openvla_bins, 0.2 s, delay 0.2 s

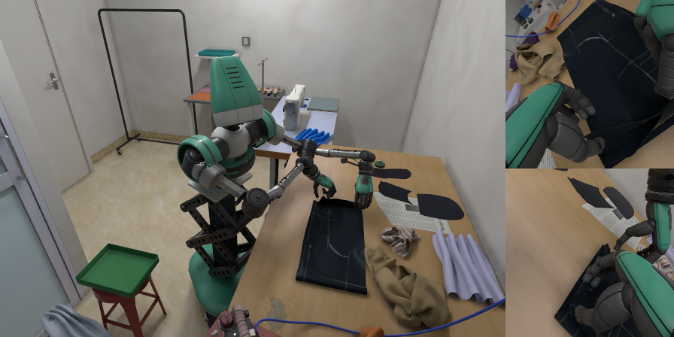R 339 129 1503, 2 86 52, 100 -3 1, 37, tips 15 21 124, 24 72 125, 6 73 125, -10 40 66, -21 39 59. L 486 162 1448, 1 86 51, 29 -49 82, 37, tips 15 -21 124, 21 -73 125, 4 -73 125, -13 -73 122, -28 -75 109. Base. Camera 1731, -1 -86 -51

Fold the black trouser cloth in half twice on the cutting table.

128 123 126 128 128 128 98 128 128 128 128 128 128 128 128 128 128 128 128 128 128 128 128 123 127 128 128 128 98 128 128 128 128 128 128 128 128 128 128 128 128 128 128 128 128 128 128
